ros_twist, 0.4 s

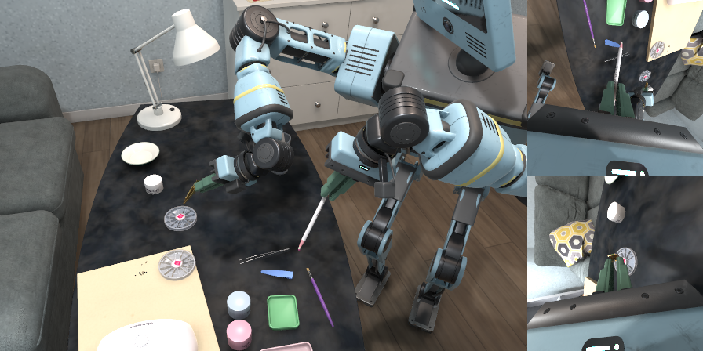R 565 -467 94, 29 -77 -56, -72 21 -66, 8. L 586 -141 243, 5 -45 -89, 41 -81 43, 6. Camera 1162 55 776, -66 -39 -64, -51 86 0

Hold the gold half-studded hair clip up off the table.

right_twist: {linear: {x: -0.018, y: 0.075, z: -0.028}, angular: {x: -0.52, y: 0.99, z: 1.09}}
right_gripper: {position: 0.005}
left_twist: {linear: {x: 0.000, y: 0.000, z: 0.000}, angular: {x: 0.00, y: 0.00, z: 0.00}}
left_gripper: {position: 0.000}
